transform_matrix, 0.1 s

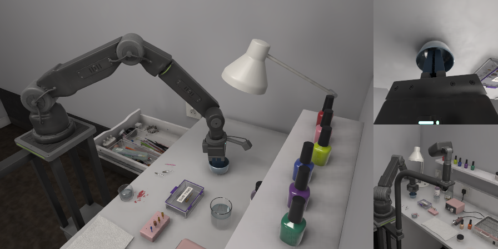R 471 273 27, 7 3 -100, 38 -92 0, 2. Camera 808 -392 670, -48 69 -54, 84 54 -5
matrix: 0.921 0.383 0.066 0.471 0.382 -0.924 0.029 0.273 0.072 -0.001 -0.997 0.027; gripper: 0.002

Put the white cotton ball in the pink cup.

matrix: 0.921 0.383 0.066 0.471 0.382 -0.924 0.030 0.273 0.073 -0.002 -0.997 0.027
